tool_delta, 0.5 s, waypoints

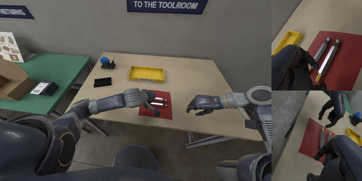R 308 461 200, -6 100 2, -95 -6 32, 19, tips 15 23 124, 16 70 125, 6 44 74, -10 40 66, -21 39 59. L 83 500 274, 3 100 5, -67 6 -74, 20, tips 15 -22 124, 15 -71 125, 6 -44 74, -10 -40 65, -21 -39 59. Base. Head 9 53. Camera 568, 0 80 60, 100 0 0

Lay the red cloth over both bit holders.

R509534524500500500494t500503500i500498500m500500501r501500501l500500501 L499522505500503535491t500495499i500505499m500500500r500500500l500500501 B500500500
